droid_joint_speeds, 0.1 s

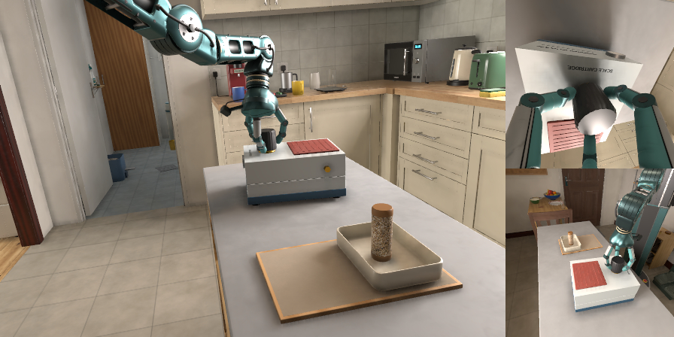R joints -6 51 36 -9 -108 -24, 625 56 953, 25 14 -96, 84 46 29, 49, tips 0 -33 152, 29 17 152, -29 17 152. Torso joints 794. Base. Camera -52 -644 1178, 63 72 -29, 73 -68 -8

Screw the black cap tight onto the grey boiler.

[-0.01, -0.05, 0.09, 0.85, -0.03, 2.27, 0.77, 0.000, 0.000, 0.000, 0.000, 0.000, 0.000, 0.000, 0.000, 0.000, 0.000, 0.000, 0.000, 0.00]
